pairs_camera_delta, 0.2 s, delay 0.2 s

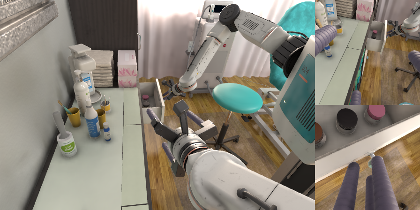R 49 -48 1229, -50 32 81, -31 -93 17, 23. L 30 53 513, -26 -29 92, 90 -43 12, 116. Camera 814, 6 -80 -60

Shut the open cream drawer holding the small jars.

R: position x=-78 y=+3 z=-13 rotation rx=+0.5 ry=-6.2 rz=-4.1 grip=+1 | L: position x=+0 y=+0 z=+0 rotation rx=+0.1 ry=+0.0 rz=+0.1
